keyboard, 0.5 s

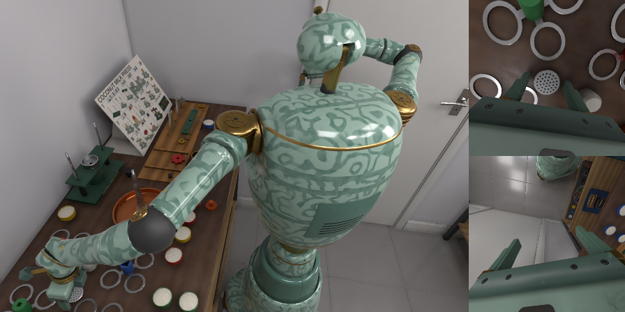R 345 609 1076, 0 100 0, -96 0 -28, 110. L -421 876 377, -17 99 1, 2 0 100, 68. Base. Camera 892, 3 67 74, 100 -4 0

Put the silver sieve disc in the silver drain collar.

L> f1 x40
